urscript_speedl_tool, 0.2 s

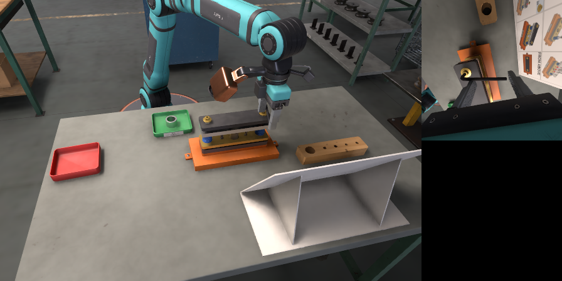R 166 482 609, 0 100 0, 23 0 -97, 70. Camera 668, 1 69 73, 100 -1 0

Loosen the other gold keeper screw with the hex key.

speedl(in_tool([0.072, -0.177, 0.003, 0.04, -0.01, 0.62]), a=5)
rq_move(93)
